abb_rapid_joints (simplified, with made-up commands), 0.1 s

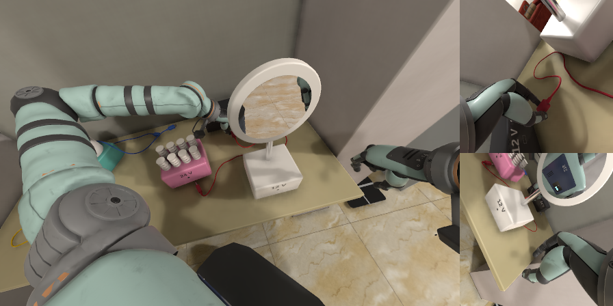R joints 85 61 -52 134 95 -87 53, 440 -63 932, 18 -10 -98, 47 88 0, 18, tips 12 18 105, 13 60 105, 5 37 63. L joints 48 99 -43 127 89 -44 17, 481 303 847, 12 12 -98, -72 69 -1, 5, tips 12 -28 105, 14 -53 105, 6 -38 53. Torso joints 147. Base. Head 35 42. Camera 193 49 1246, 42 43 -80, 56 -82 -15
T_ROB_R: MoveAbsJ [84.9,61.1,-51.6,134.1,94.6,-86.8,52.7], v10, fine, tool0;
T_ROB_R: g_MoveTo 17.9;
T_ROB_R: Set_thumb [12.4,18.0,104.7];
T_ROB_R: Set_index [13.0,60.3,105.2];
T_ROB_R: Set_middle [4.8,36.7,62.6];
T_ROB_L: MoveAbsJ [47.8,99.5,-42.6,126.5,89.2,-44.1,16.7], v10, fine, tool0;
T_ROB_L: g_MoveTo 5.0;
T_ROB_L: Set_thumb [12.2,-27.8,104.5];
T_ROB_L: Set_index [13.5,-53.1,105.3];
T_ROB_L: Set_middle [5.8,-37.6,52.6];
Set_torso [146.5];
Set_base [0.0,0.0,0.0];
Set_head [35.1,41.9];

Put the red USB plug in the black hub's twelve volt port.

T_ROB_R: Set_thumb [12.4,18.4,104.8];
T_ROB_R: Set_index [12.9,60.5,105.2];
T_ROB_R: Set_middle [4.8,36.7,62.7];
T_ROB_L: MoveAbsJ [47.6,99.6,-42.7,125.9,89.8,-43.7,15.4], v30, fine, tool0;
T_ROB_L: g_MoveTo 0.0;
T_ROB_L: Set_thumb [14.2,-42.6,99.6];
T_ROB_L: Set_index [15.5,-38.0,100.2];
Set_head [35.0,42.0];
